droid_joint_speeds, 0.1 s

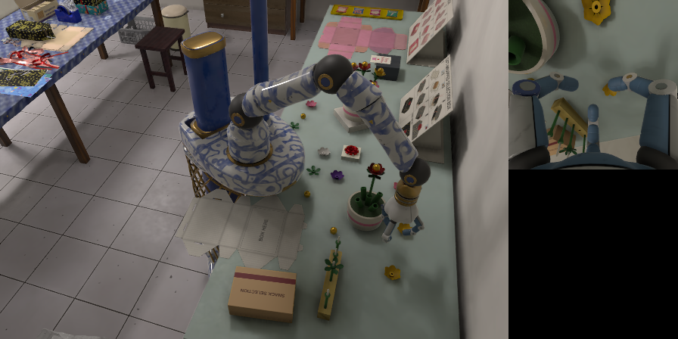R joints -22 47 -4 88 2 45 37, 557 165 104, 1 -4 -100, 95 -32 2, 48, tips 0 -32 132, 28 16 133, -28 16 133. Torso joints 594. Base. Camera 892 -553 1085, -59 40 -70, 60 80 -5

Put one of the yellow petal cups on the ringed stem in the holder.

[-0.40, 0.32, -0.12, -0.31, 0.22, 0.02, 0.86, 0.66, 0.000, 0.000, 0.000, 0.000, 0.000, 0.000, 0.000, 0.000, 0.000, 0.000, 0.000, 0.000, 0.00]
